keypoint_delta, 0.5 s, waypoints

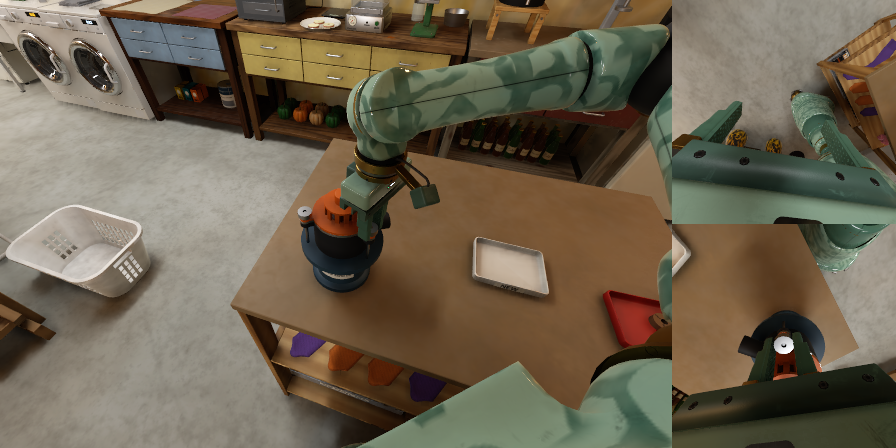R 59 371 326, 0 100 0, -66 0 -75, 24. L -508 215 91, 0 100 0, 92 0 39, 110. Base. Head -23 48. Camera 573, 0 74 67, 100 0 0

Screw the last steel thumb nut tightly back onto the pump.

R500500500525499461476499541 L500500500499500499499500499 B500500500
